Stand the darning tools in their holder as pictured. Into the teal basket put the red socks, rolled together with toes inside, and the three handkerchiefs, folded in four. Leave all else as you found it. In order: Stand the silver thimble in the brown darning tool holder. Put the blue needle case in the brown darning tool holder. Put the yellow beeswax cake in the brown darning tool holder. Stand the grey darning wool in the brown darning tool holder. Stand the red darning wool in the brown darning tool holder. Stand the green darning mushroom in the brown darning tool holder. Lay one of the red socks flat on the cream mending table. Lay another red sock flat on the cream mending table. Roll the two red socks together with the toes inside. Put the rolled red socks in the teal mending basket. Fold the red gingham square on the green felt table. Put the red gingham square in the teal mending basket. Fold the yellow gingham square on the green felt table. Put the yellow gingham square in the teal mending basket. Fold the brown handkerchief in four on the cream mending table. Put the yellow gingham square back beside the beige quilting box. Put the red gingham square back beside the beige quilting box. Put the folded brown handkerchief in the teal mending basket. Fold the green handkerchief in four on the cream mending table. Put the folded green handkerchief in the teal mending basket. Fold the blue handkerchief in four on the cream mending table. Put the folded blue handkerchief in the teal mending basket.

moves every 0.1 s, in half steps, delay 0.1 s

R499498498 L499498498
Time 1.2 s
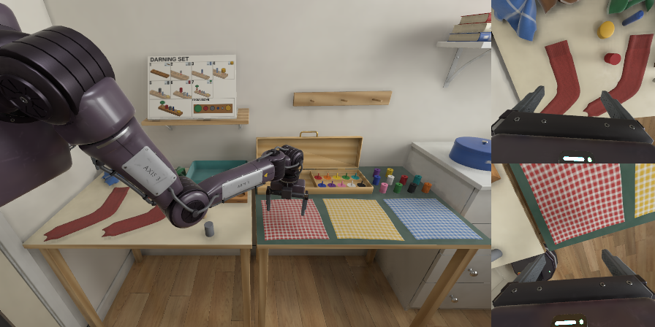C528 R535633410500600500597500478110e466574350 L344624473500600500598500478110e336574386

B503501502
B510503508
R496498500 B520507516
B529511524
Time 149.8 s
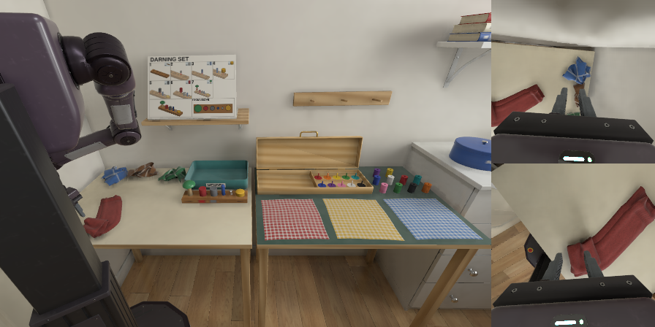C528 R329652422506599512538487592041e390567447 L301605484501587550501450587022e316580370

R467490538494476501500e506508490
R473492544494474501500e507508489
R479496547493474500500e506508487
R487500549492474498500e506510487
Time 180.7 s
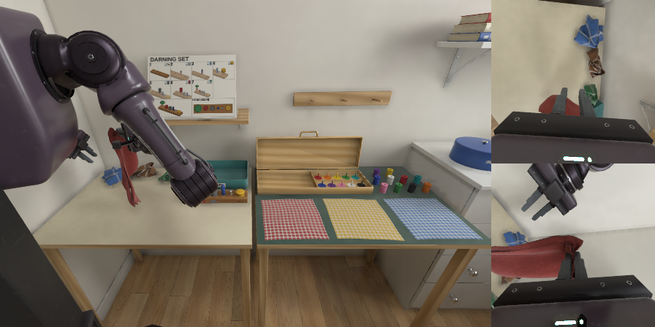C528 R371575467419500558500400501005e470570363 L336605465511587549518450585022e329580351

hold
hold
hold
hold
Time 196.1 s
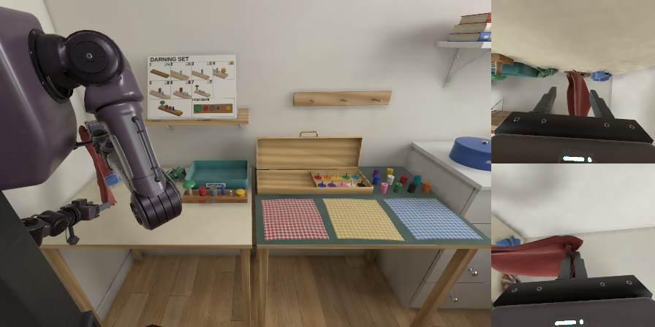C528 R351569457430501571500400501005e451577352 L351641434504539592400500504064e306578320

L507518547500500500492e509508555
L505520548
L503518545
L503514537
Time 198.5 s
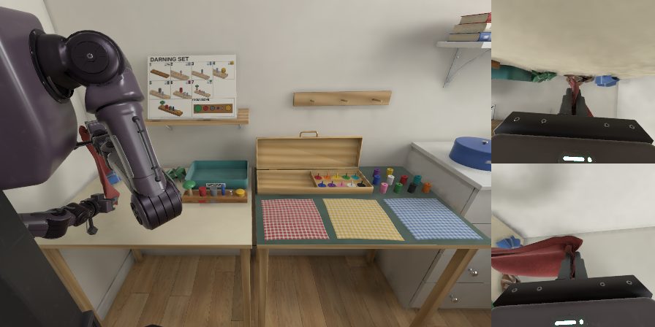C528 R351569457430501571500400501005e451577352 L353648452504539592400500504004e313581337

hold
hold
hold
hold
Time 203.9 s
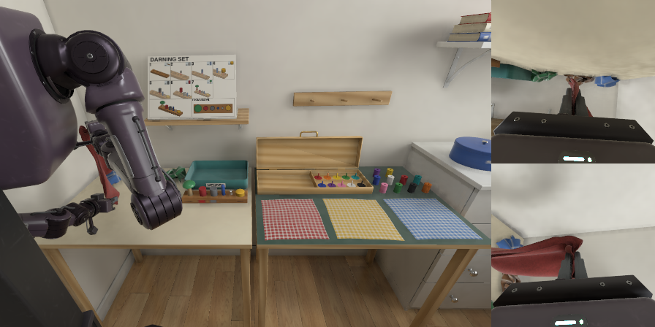C528 R351569457430501571500400501005e451577352 L353648452505539592400504503004e313581337

R519492489503498501500 L499488498500490468500
R524490486 L499482498501492467500
R529490483500496500500 L497480499502492468500
R531494477500496500500 L496478500502492468500
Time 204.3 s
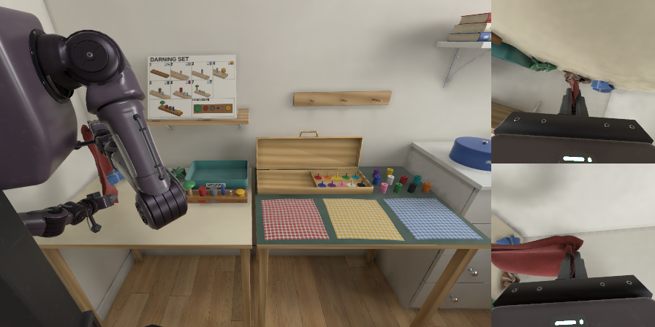C528 R355568456429500571500400500005e455575351 L353646452507538592404528496004e313581334

R534496475501496502500 L496476500503494466500
R537498471501496502500 L497474499503494466500
R539498468500496500500 L497472499504496467500
R539500463500496500500 L494468501504496467500
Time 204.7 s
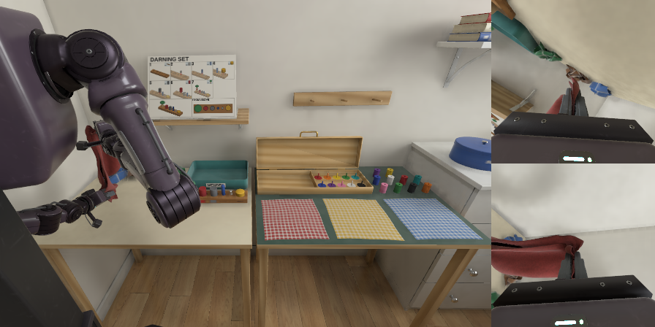C528 R362567451427500568500400500005e464570347 L352641452511534593414551492004e312580330

R538502462500494500500e541462471 L496468500501498467500
R537504460503494501500 L496468500501498467500
R536506458503494501500 L494468501503500466500
R532508456500494500500 L496468500503500466500
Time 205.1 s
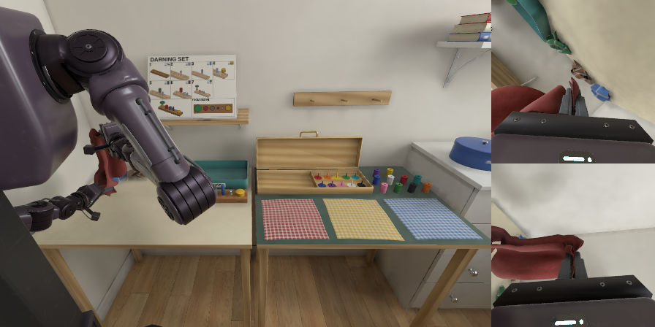C528 R371568443424500566500400500005e474561340 L351634453517529594430571491004e309580327

R529510455500494500500 L496468500500502465500
R529512455501494502500 L495470499500502465500
R528516453501494502500 L495470499500502465500
R526522454500494500500 L497470499500502465500
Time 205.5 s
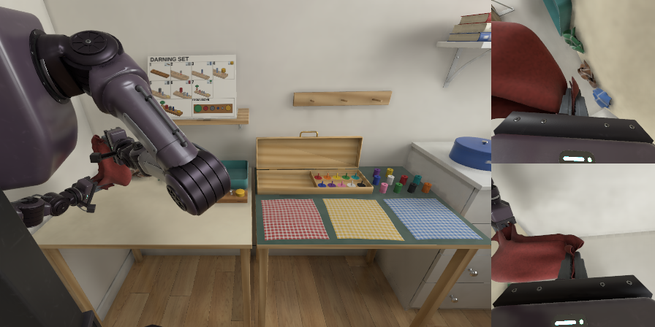C528 R378570433421500562500400500005e481550335 L350627454524523594451587492004e306579325

R522526455500492500500 L496470500500504465500
R520528458 L497474499499504466500
R516532460503494501500 L497478499498504464500
R513538462502492499500 L497480499498504464500
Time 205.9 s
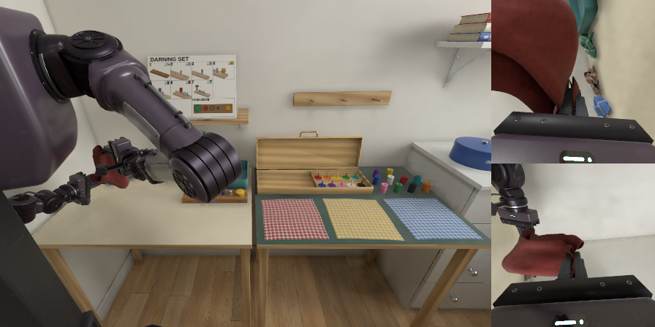C528 R383576424419500558500400501005e486541332 L350621454531516594475597492004e305578324

R510542466500494500500 L499482498496506465500
R508544470500494500500 L499484498494506466500
R504548472500494500500 L499486498493506465500
R504550475500494500500 L501492497493504465500e510502501
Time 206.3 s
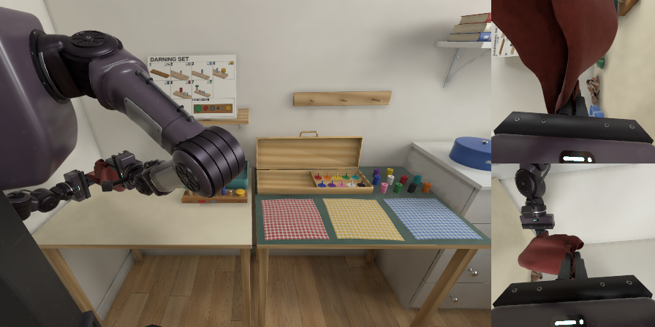C528 R386585417416500554500400500005e487539332 L349618454538510592501599489004e304578323

R501552478500494500500 L502496496494504466500e513504502
R500552481 L501496497492506467500
R498550485500496500500 L501496497490506467500
R496546489500496500500 L501498497490504467500
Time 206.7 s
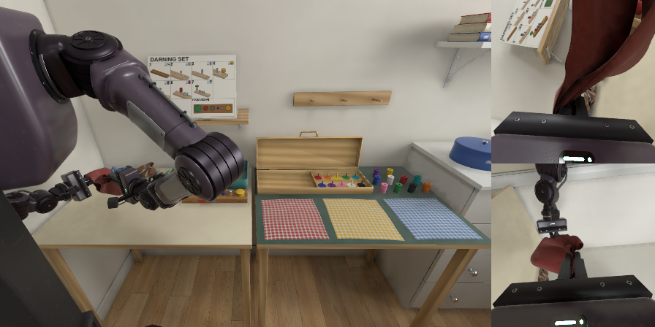C528 R386595413414500551500400500005e487543334 L350617454543505590523596484004e305578324

R496542493502496499500 L501498497488504468500
R497538495 L501496497488504468500
R496536498500498500500 L501498497486502469500
R497530499 L500498496486502469500
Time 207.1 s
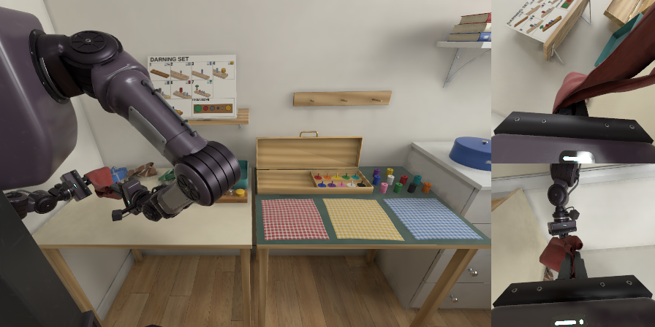C528 R386606411413500549500400500005e485548338 L350616454547501588548584473004e307579325

R496524500 L500498496485502471500
R496514500 L499498498492500482500
hold
hold
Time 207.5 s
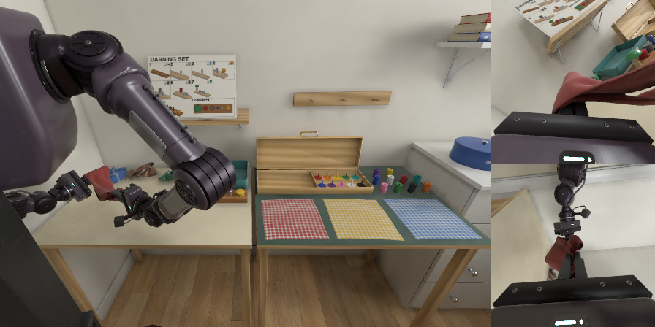C528 R385612412412500548500400500005e483552339 L350616454548500588563570466004e309579325

R501498497
hold
R499498503 L501500497496500493500
R499500510 L501500497488500479500
R501502521 L499498498484500470500
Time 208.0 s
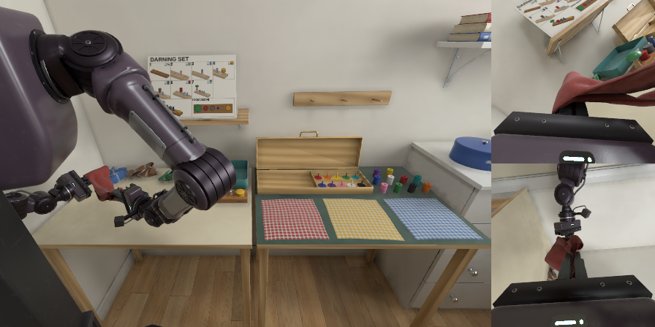C528 R385612412412500548500400500005e483552340 L350616454548500588564568465004e309579325

R503502533 L499498498482500466500
R504502542 L501498497482500466500
R504500546e492518518 L499500498481500467500
R506500545e491518519 L499500498481500467500
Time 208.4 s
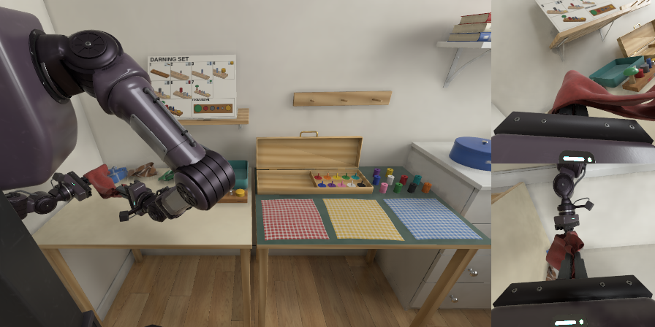C528 R385612419412500548500400500005e482555343 L350616454548500588578546458004e312580325

R506502541 L501498497482500466500
R501502534 L500498496482500466500
R500502523 L499498498482500466500
R495500512 L499498498482500466500
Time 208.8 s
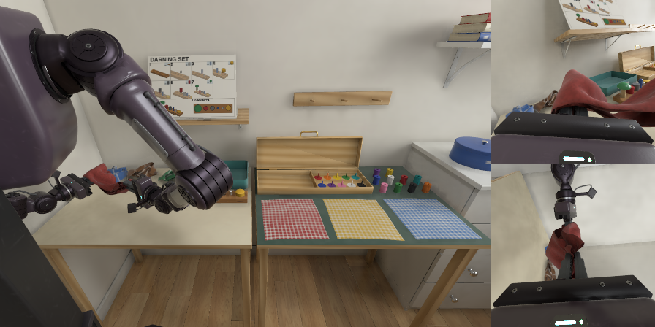C528 R386613429412500548500400500005e481559347 L350616454548500588586518453004e315580324

R495500503 L499498498482500466500
R494500501 L501498497482502466500
R494502501 L499498498482500466500
R494502501 L499498498482500466500
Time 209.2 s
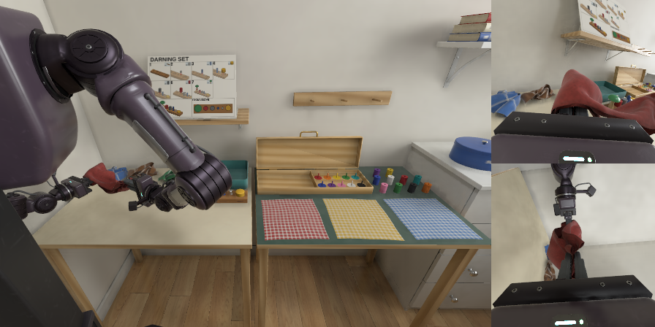C528 R386613431412500548500400500005e480560349 L350616454548500588587489452004e319581325

R494502501 L501498497482500466500
R493500500 L498500497481500467500
R493500500 L498500497481500467500
R494500501 L499498498482500466500
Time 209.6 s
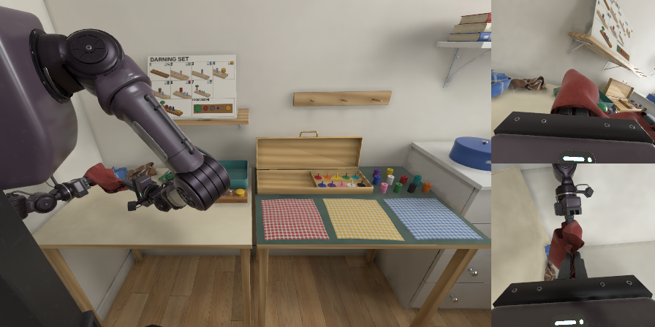C528 R384614432412500548500400500005e479561349 L350616454548500588581461456004e322581325

R496502500 L501498497482500466500
R496502500 L501498497482500466500
R493500500 L499500498482500466500
R493500500 L499500498482500466500
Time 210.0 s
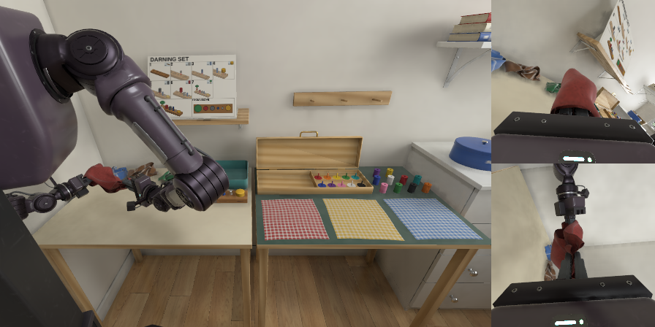C528 R383615432412500548500400500005e478562350 L350616454548500588568436463004e325581326

R494502501 L499496498483500468500
R496502500 L498498497485500474500e517500506
L499498498492500486500
L501498497
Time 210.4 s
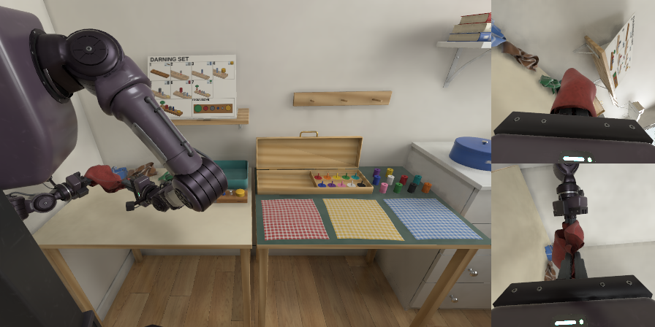C528 R382615433412500548500400500005e477563351 L350616454548500588550418473004e329581327

hold
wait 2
R499498498
hold
R496498500 L499498498496500489500
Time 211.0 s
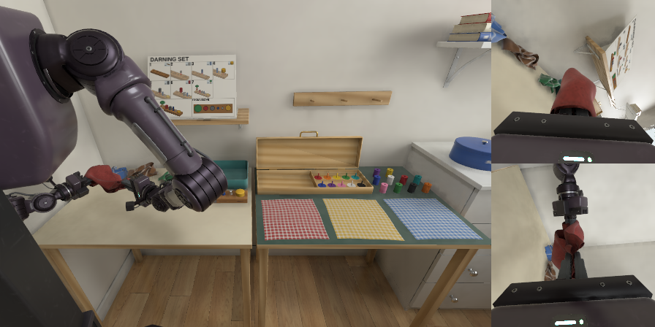C528 R382615433412500548500400500005e477563351 L350616454548500588549417473004e329581327

R493498500 L499498498487500475500
R489500502 L499500498483500468500
R489500504 L498500497482500469500
R487500505 L498498497481500467500
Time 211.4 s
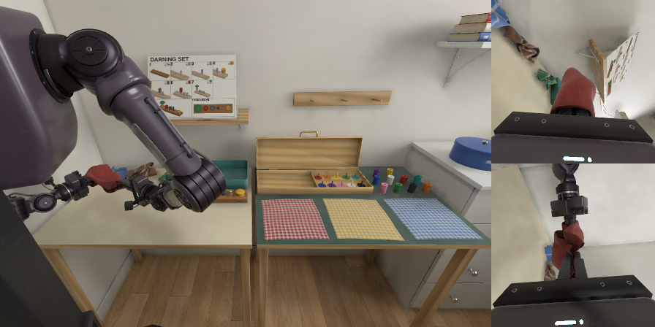C528 R380615434412500548500400500005e477563351 L350616454548500588533407482004e331581328

R488500503 L499498498482500466500
R489500502 L501500497482500466500
R491500501 L499498498482500466500
R494500501 L501498497482500466500
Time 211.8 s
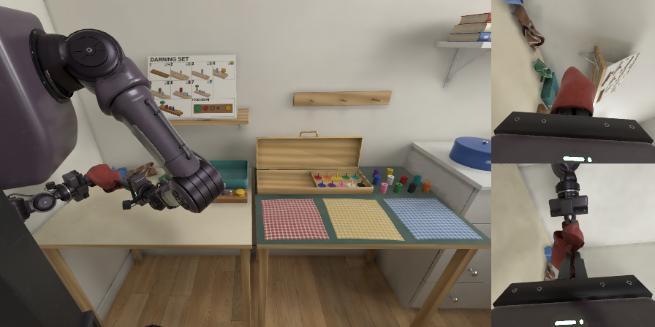C528 R378615435412500548500400500005e475565352 L350616454548500588509400496004e334581329

R496500500 L499498498483500468500
R496500500 L498498497483500468500
R496500500 L499498498482500466500
R496500500 L499500498482500466500
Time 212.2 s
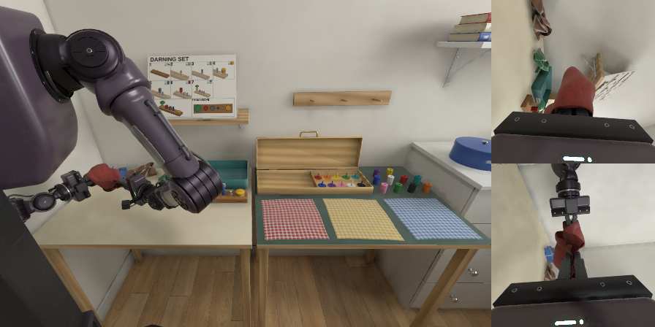C528 R377616436412500548500400500005e474566353 L350616454548500588484402509004e337580330

R495500499 L499498498482500466500e498502501
R493500500 L501498497482500466500
L500498496482500469500
R496500500 L498498497482500469500
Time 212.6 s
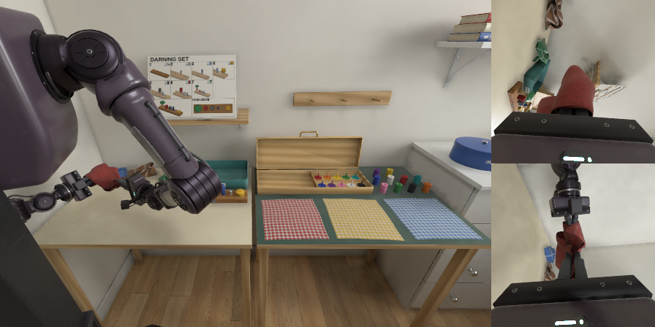C528 R376616436412500548500400500005e474566353 L350616454548500588460411522004e338580331

R496500500 L499498498483500468500e491500501
L499500498489500477500
hold
hold
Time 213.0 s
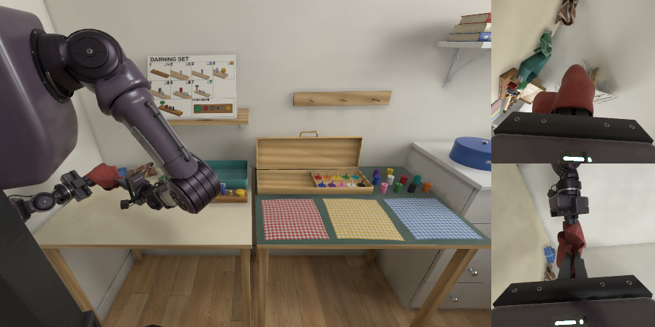C528 R375616437412500548500400500005e473567354 L350616454548500588444423531004e338580331

hold
R499500498 L501498497498500497500
R493502500 L501498497493500488500
R489504502 L499498498489500477500
R486506504 L499498498486500473500e493502500
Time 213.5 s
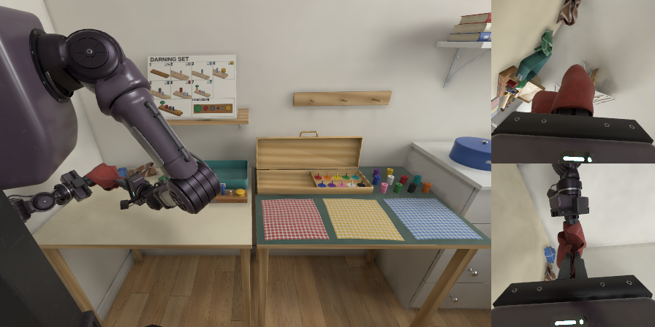C528 R375617437412500548500400500005e473567354 L350616454548501588441426533004e338580331

R484506505 L499498498485500471500
R483504503 L498498497485500471500e495502499
R483504503 L498498497485500471500
R488506503 L498500497485500474500
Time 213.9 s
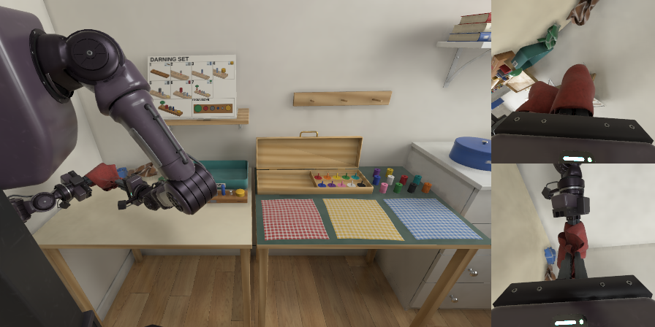C528 R372618438412500548500400500005e470569356 L350616454548500588427444540004e338580331

R492506502 L501500497484500472500e502500503
R494506501 L502498499485500471500e493502500
R494506501 L499498498486500473500
R494506501 L498498497486500473500
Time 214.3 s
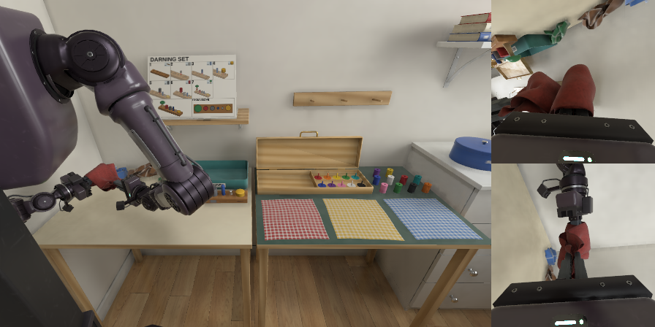C528 R370620439412500548500400500005e469571357 L350616454548500588418466545004e338580331

R493504500 L499498498485500471500e499500503
R493504500 L501498497484500472500e492500498
R494506501 L498498497484500472500
R494506501 L498500497485500471500
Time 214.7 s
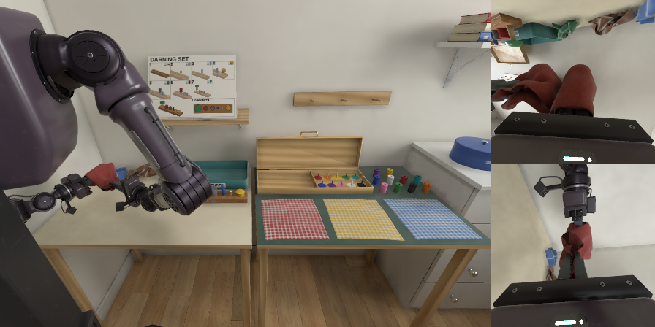C528 R368621440412500548500400500005e467571358 L350616454548500588413489548004e338580331

R496506500 L501500497485500471500e499502503
R496506500 L502498499486500473500
R494506501 L499498498486500476500
L499498498491500484500
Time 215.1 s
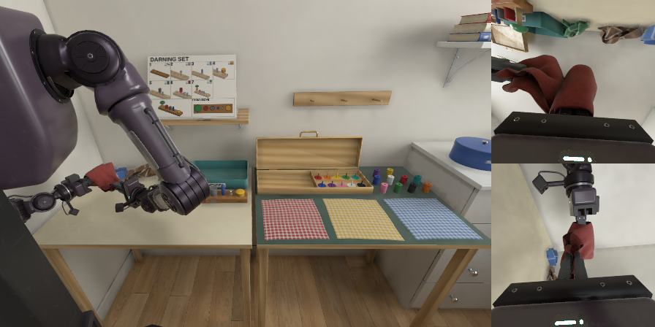C528 R367623440412500548500400500005e466572359 L350616454548500588413513548004e338580331

hold
hold
hold
R501500497500500500517
R501504497500500500540
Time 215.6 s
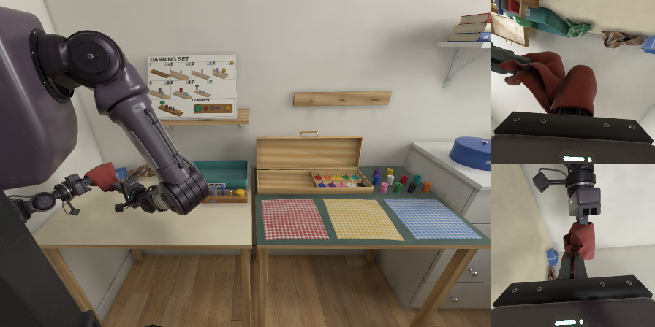C528 R367623441412500548500400500005e465573359 L350616454548500588414520547004e339580332

R501506497500500500540
R504506495500500500540
R515506494500500500540
R527502491500500500540
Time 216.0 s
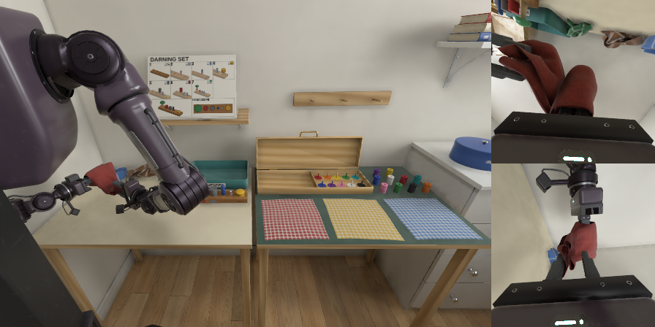C528 R368625440412500548500400500040e465573360 L350616454548500588414520547004e339580332

R535492493500500500540
R537484497502500499540
R528476504500500500529
R517470513
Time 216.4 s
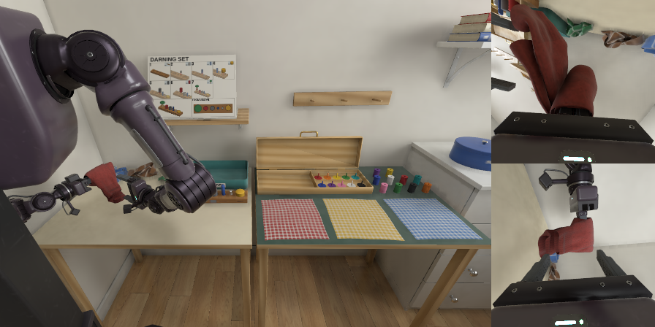C528 R375623440412501548499400500098e470570358 L350616454548500588414520547004e339580332

R500472516
R490480515
R489488509
R496496500
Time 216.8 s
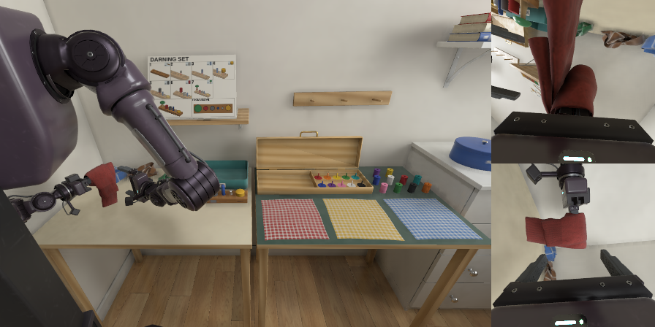C528 R375618444412500548500400501105e472569358 L350616454548500588414520547004e339580332

hold
hold
hold
R499498498
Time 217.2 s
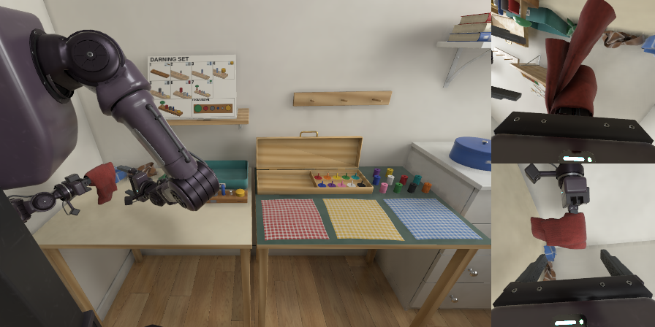C528 R375618443412500548500400501105e472569359 L350616454548500588414520547004e339580332

hold
hold
hold
hold
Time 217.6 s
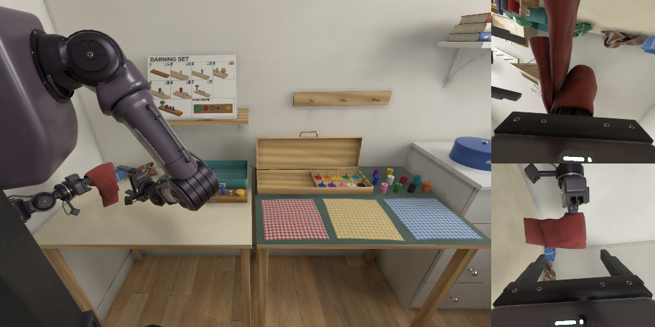C528 R375618444412500548500400501105e472569359 L350616454548500588414520547004e339580332

hold
hold
hold
hold
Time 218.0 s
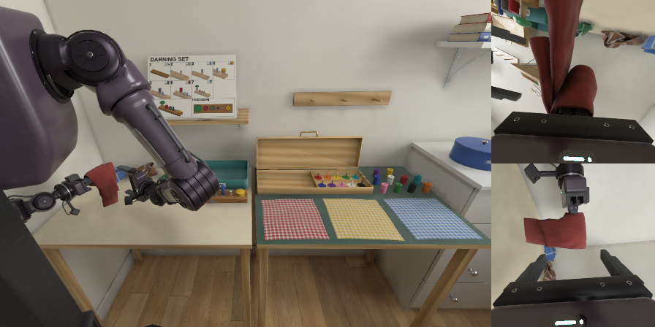C528 R375618444412500548500400501105e472569359 L350616454548500588414520547004e339580332

hold
hold
hold
hold
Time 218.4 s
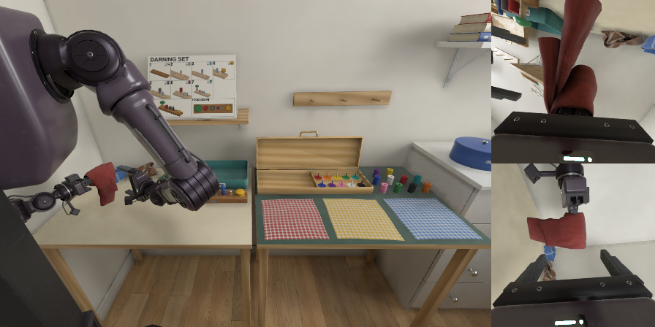C528 R375618444412500548500400501105e472569359 L350616454548500588414520547004e339580332

hold
hold
hold
R496498498502500499492
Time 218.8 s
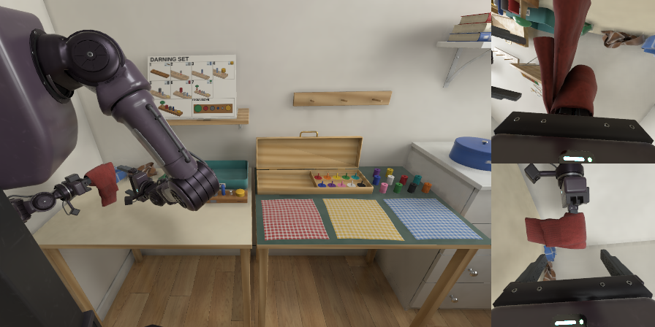C528 R375618444412500548500400501105e472569359 L350616454548500588414520547004e339580332

R481494500
R463490503500500500487
R454490509
R452494512500500500496
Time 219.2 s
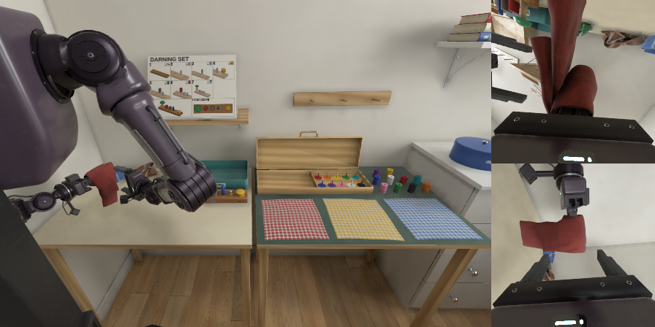C528 R370617445412500548500400500092e470570359 L350616454548500588414520547004e339580332

R451496515e465522516
R455498518e464520517
R456498519
R457498521500500500496
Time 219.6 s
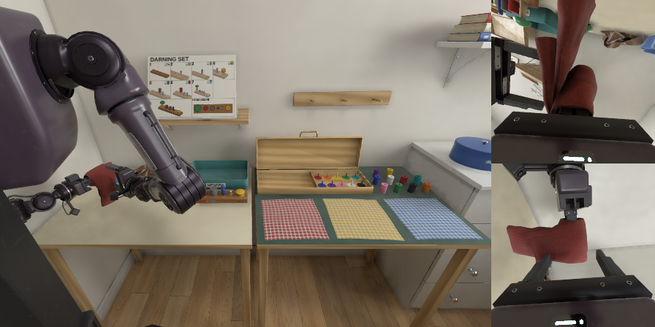C528 R359616449412500548500400500088e463574362 L350616454548500588414520547004e339580331

R458498520
R460498519500500500493
R464498517
R468502517500500500491
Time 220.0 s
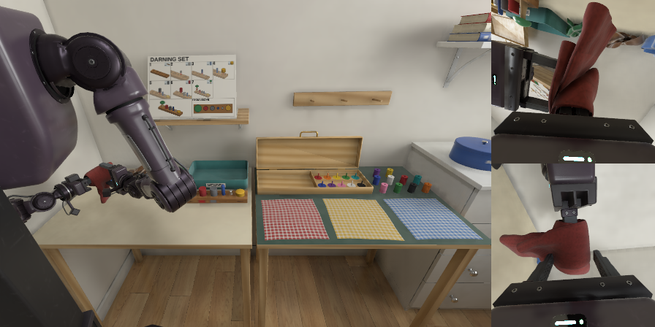C528 R350616454412500548500400500077e456577367 L350616454548500588414520547004e339580331

R473502514
R480500509
R489500502
hold
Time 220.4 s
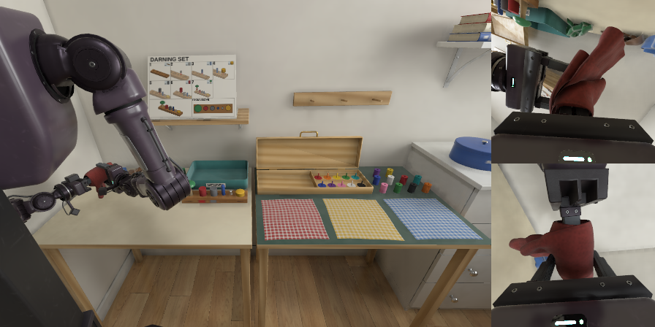C528 R345617456412500548500400500068e451579371 L350616454548500588414520547004e339580331

R499498498
hold
hold
hold
